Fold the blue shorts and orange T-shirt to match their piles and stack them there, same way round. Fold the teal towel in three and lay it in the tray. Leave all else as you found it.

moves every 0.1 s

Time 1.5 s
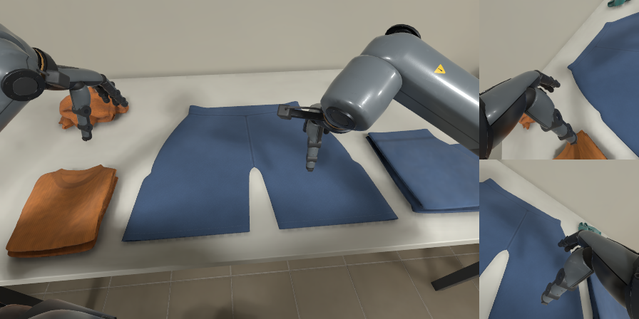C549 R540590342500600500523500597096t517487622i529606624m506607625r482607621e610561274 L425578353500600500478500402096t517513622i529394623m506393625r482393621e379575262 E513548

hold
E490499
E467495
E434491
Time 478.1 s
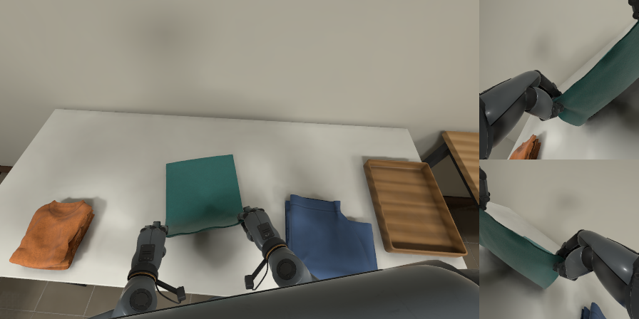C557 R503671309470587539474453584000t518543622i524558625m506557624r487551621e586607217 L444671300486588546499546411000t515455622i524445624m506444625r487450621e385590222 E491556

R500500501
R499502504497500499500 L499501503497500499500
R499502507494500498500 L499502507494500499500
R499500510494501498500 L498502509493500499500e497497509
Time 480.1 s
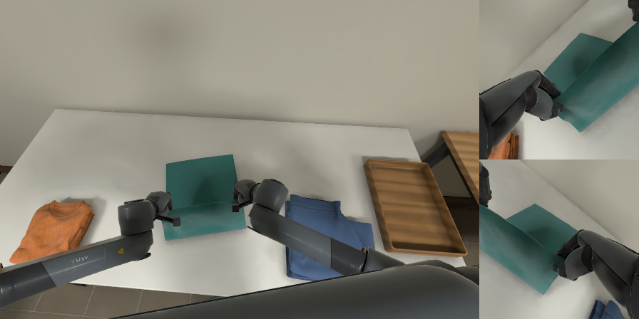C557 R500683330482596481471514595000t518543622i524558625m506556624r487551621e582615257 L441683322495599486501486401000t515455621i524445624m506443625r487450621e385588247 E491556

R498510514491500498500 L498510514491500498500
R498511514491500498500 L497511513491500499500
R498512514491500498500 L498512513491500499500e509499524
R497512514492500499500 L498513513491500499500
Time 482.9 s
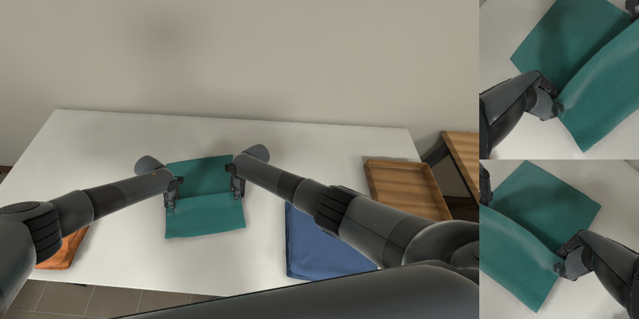C557 R497705348488578439474557578000t517542622i524558625m506556624r487552621e549606292 L438704338502582443498443418000t515455621i524445624m506442625r487448621e412594279 E491556

Rt499492502i500501500m500502501r499507500 L499499501t502509502i500498500m500500499
R500498501t499489502i500504500m500506501r499508500 L500498501t503514502i501493501m500496499r499492500
Ri500503500m500504501r500504500 Lt502510502i500496501m500497500r500496500
Rt500493500i501505500m500505500r500505500 Lt501508500i501494500m500494500r499494500
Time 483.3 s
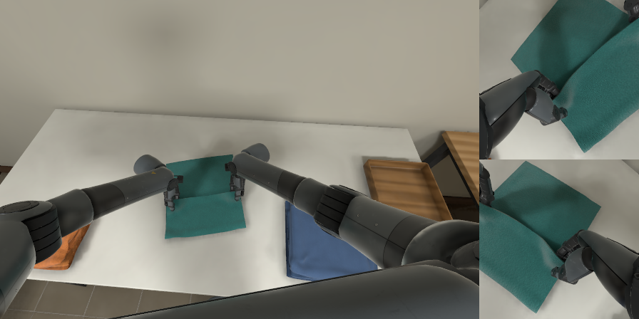C557 R497704348488578439474557578013t516532624i525561625m506561625r486561621e550606292 L438704339502582443499443418013t517469624i525439625m506439625r486440621e412594279 E491556

R500499500t500499500i500501500m500501500r500501500 L500499500t500502500i500498500m500498500r500497500
R500498501t500497500i500504500m500504500r500505500 L500498501t499503500i500496500m500496500r500495500
Rt500499500i500502500m500502500r500502500
Rt500495500i500505500m500505500r500505500 Lt500504500i500496500m500495500r500495500
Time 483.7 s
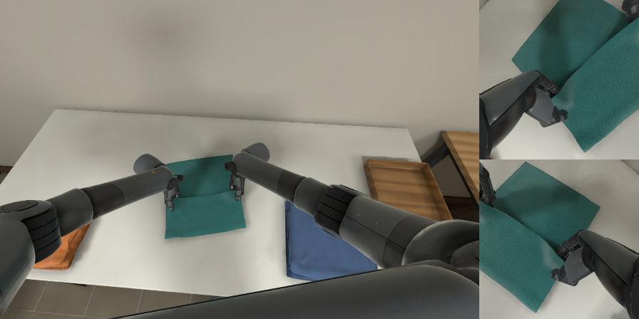C557 R497704348488578439474557578019t516529624i525565625m506565625r486565621e550606292 L438703339502582443499443418021t517472624i525435625m506435625r486434621e412594279 E491556

R500499500 L500499500t500503500m500497500
Lr500498500
R500499500 Li500499500
hold
hold
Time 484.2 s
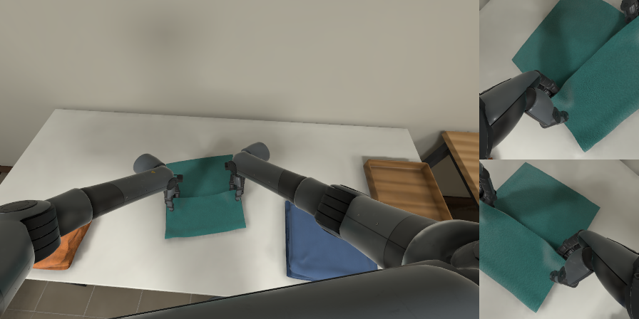C557 R497703348488578439474557578026t516525624i525568625m506568625r486568621e550606292 L438703339502582443499443418026t517474624i525432625m506432625r485432621e412593279 E491556

R499498507t501499500i500501500m500501500r500502500 L500498507t500501500i500499500m500499500r500499500
R498496514 L499496514t500502500i500498500m500498500r500498500
R497494518t500498500i500502500m500502500r500502500 L498494518m500498500
R497494518 L497493519t500502500i500498500m500498500
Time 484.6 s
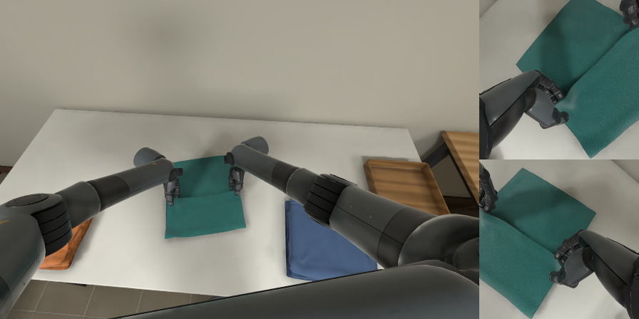C557 R496702354488578439474557578028t517524624i526569625m506569625r485570621e544602296 L437701344502582443498443418029t517476624i526430625m506431625r485430621e416593282 E491556

R497492518501499499500t500498500i500503500m500502500r500502500 L496492518501500500500t500502500i500498500m500498500r500498500
R496490517503499499500i500502500 L496491517503500500500t500502500
R495488516506500499500t500496500i500503500m500504500r500503500 L496488516505499501500t500504500i500497500m500497500r500497500e495492505
R495487515509500498500t500498500i500501500m500501500r500501500 L494486515507499501500t500502500i500498500m500498500e486490501
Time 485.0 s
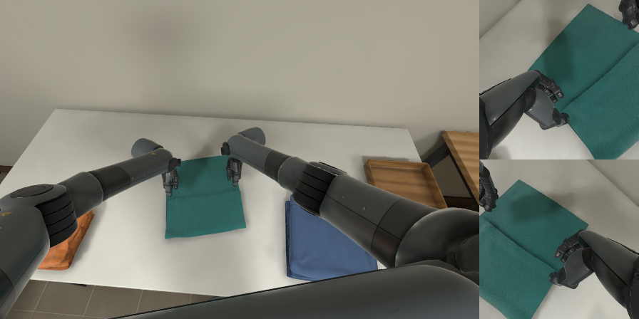C557 R494697362490582444475552581035t517521624i526572625m506573625r485573621e539598300 L436696353502585448499448415035t517479624i526427625m506427625r485427621e418591285 E491556

R496485515510500498500t500495500i500504500m500505500r500504500 L493484515509499501500t500504500i500496500m500496500r500496500
R495484514510500498500t500499500i500501500m500501500r500502500 L493484515510498501500t500502500i500498500m500498500r500498500
R494483514510500498500t500495500i501505500m500505500r500505500 L493484515510498501500t500505500i500495500m500495500r500495500
R495482514510500499500t500499500i500501500m500501500r500501500e515501500 L493483515509499501500t500502500i500499500m500498500r500499500
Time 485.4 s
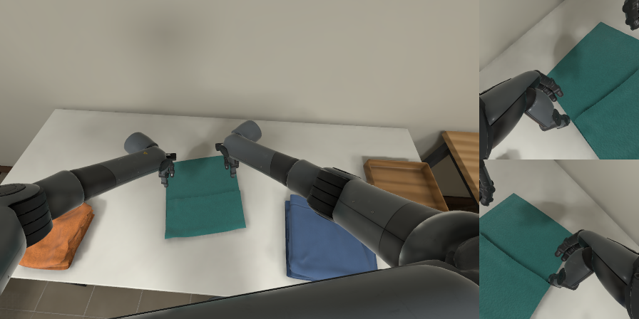C557 R492690369492590457476540588042t517517624i526576625m506576625r485577621e546600299 L432690360502592461502461408043t517483624i526423625m506423625r485423621e410587283 E491556

R495482515510500499500t500496500i500504500m500504500r500504500e513500501 L495483515509499500500t500504500i500497500m500497500r500497500
R496483515510500498500e509500501 L496483515509498500500
R497484515510501498500 L496483514509498501500
R497483515510501498500 L496483515509499501500
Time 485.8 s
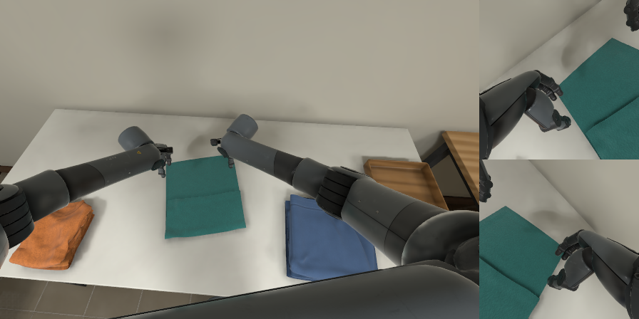C557 R490682377495596472477526594048t517515624i526579625m506579625r485579621e550600299 L430682368501597474504474404048t517486624i526421625m506421625r485421621e404585281 E491556

R497484514510500498500 L496484514509499501500
R497484513509499499500 L497484514509499501500
R498484513509500499500 L498484513508499501500
R498484513509500498500 L498484513508498501500
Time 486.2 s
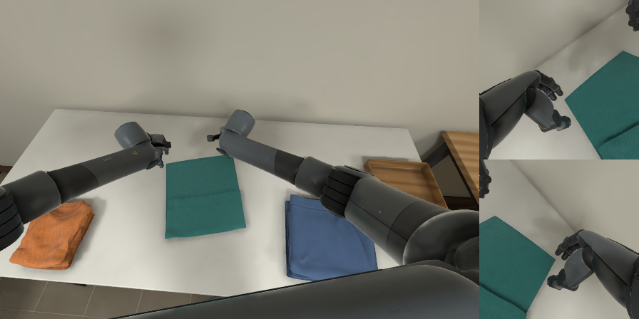C557 R489675383498599486478513597048t517515624i526579625m506579625r485579621e552600300 L429675374500599486506487401048t516486624i526421625m506421625r485421621e402584280 E491556

R498485512508500498500 L498485512508498500500
R498485511508500499500 L498485512507499500500
R499486511508500499500 L499486511507499501500
R499488509507500499500 L500488509506499501500
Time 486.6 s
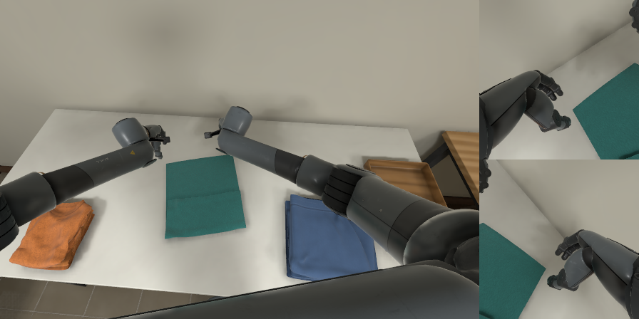C557 R489669389500600498478502597048t517515624i526579625m506579625r485579621e553600300 L429669380500600498508498400048t516486624i526421625m506421625r485421621e400583278 E491556

R499492505504500499500 L501493505504500500500
R500498502 Le499497501
hold
hold
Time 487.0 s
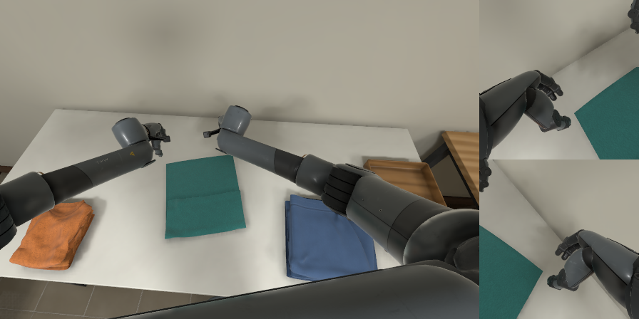C557 R488668390501600500478500597048t517515624i526579625m506579625r485579621e553599300 L429668381500600500508500400048t517486624i526421625m506421625r485421621e400583278 E491556

hold
R500503499e502504501 L500504500e500504500
R500510499e502510501 L500510500e500511500
R500517500e501517500 L500517500e500518500
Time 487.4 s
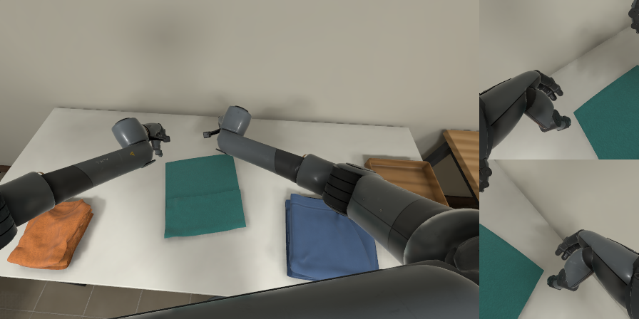C556 R488668390501600500478500597048t517515624i526579625m506579625r485579621e553598301 L429668381500600500508500400048t517486624i526421625m506421625r485421621e400582279 E491556

R500523501e499521500 L500523500e501522500
R500528500e497523499 L500528500e503525500
R500525500e498522499 L500525500e502523500
R500520500e500521500 L500520500e500520500
